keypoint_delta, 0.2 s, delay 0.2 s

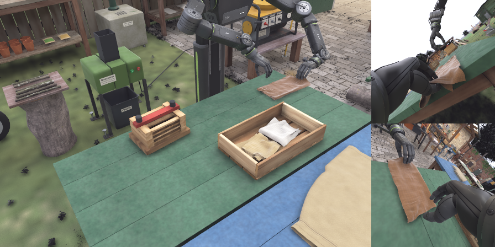R 351 756 1390, 8 100 -3, 91 -9 -40, 34, tips 12 16 105, 18 62 105, 4 63 105, -10 63 102, -23 65 92. L 575 840 1484, -51 73 -46, 55 68 49, 11, tips 13 -27 104, 17 -51 105, 4 -51 106, -11 -50 102, -23 -52 92. Base. Camera 858, -4 60 80, 100 6 0

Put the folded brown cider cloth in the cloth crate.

R500500500t500500500m500500500l500500500 L501499501493492494505508505t500492500i500509500m500510500r500508500l500508500 B500500500
